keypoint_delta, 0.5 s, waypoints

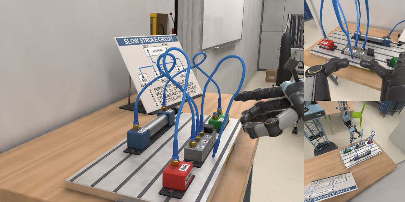R 207 220 657, -89 43 16, 16 -3 99, 28, tips 0 -27 158, 30 124 157, 0 24 160, -30 120 162. Base. Camera 319, 0 24 97, 100 0 0

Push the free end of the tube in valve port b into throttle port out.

R486559439490419589529420584t500500500i500499500m500500500r500502498 B500500500
